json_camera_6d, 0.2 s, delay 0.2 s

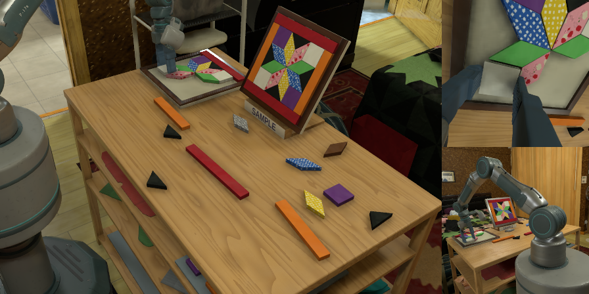R -173 -271 1663, 11 89 44, 55 31 -78, 54. Base. Camera 840, 2 -79 -61
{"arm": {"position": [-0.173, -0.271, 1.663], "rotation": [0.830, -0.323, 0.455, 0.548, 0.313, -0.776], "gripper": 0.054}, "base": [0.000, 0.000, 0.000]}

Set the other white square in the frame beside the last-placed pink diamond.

{"arm": {"position": [-0.170, -0.270, 1.664], "rotation": [0.830, -0.323, 0.455, 0.548, 0.314, -0.776], "gripper": 0.050}, "base": [0.000, 0.000, 0.000]}
